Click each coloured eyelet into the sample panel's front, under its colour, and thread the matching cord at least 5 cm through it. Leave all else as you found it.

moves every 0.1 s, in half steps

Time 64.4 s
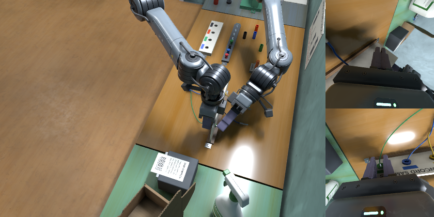C552 R532708401500600500535500594022e483639474 L542708396435552445480418446003e590646504

hold
Re508506515
R496496501499502501500 L504500499501500499500
R491488505500504500500 L513500496505496493500
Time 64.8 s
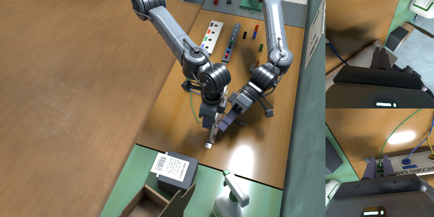C552 R532707401500600500536500593022e484641477 L542708396436554445479419445003e590646504

R479476503500508500500 L529500490508492488500
R467466506500514500500 L543502485514488482500
R454460506500518500500 L553502481517486477500
R442456502500520500500 L558504480518484472500
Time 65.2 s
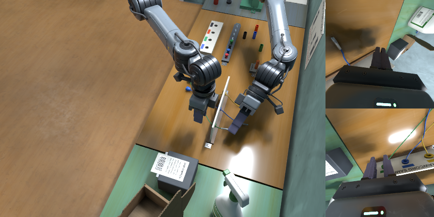C552 R523699402500600500546500589022e481644482 L552708392450568446474429435003e592646504

R436456499500520500500 L557512483520484471500
R436460496501518501500 L556516484520482471500
R449470498501514501500 L544520486518484472500
R465478497500510500500 L529526493517484474500
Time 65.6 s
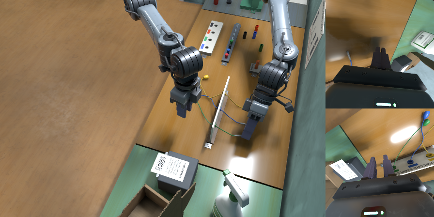C552 R511691402500600500557500582022e477646485 L563712389472583452469445422003e594644500

R482488498500506500500 L514526498512488478500
L504522499508492485500
R500500500 L501512499506494492500
L500506500
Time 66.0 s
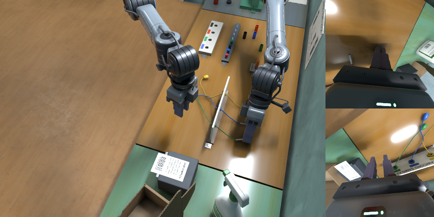C552 R510690401500600500558500581022e477647485 L564716389483588456469453417003e592642497

hold
hold
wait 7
R500500500500500500528 L500500500500500500524
hold
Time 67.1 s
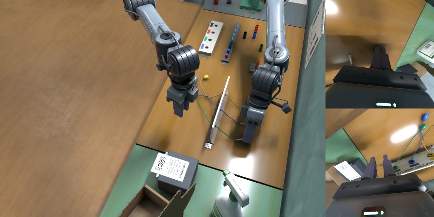C552 R510690401500600500558500581022e477647485 L564716389483588456469453417003e592642496

hold
hold
hold
hold
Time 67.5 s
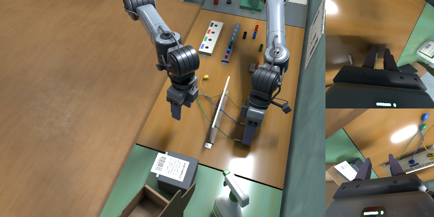C552 R510690401500600500558500581050e477647485 L564716389483588456469453417027e592642496

hold
hold
L499498501
L500488503
L500476506e498510515
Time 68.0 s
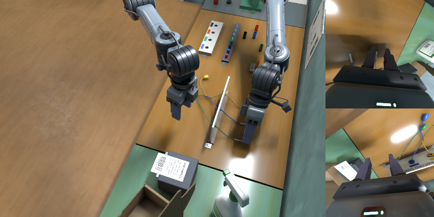C552 R510690401500600500558500581050e477647485 L564714389483588456469453417027e592642497

L500456508
L497440514
L498430513
L497434514
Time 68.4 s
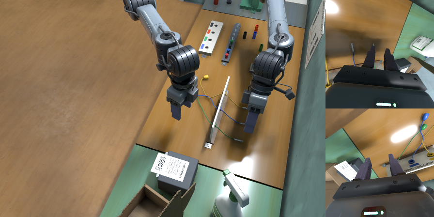C552 R510690402500600500558500581050e477647485 L564701392484588456469453417027e592645502

L497448511
L498468507
L500484503
hold
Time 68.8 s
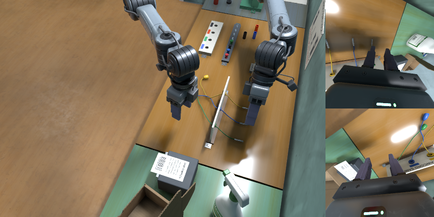C552 R510690401500600500558500581050e477647485 L563695394483588456469453417027e591646504

hold
hold
hold
hold
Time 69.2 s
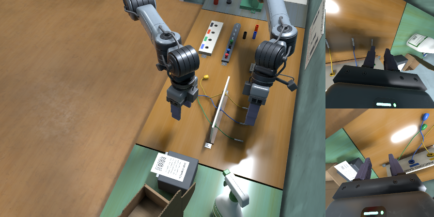C552 R510690401500600500558500581050e477647485 L563695394483588456469453417027e591646504

hold
hold
hold
hold
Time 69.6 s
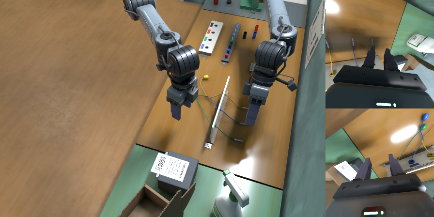C552 R510690401500600500558500581050e477647485 L563695394483588456469453417027e591646504

done
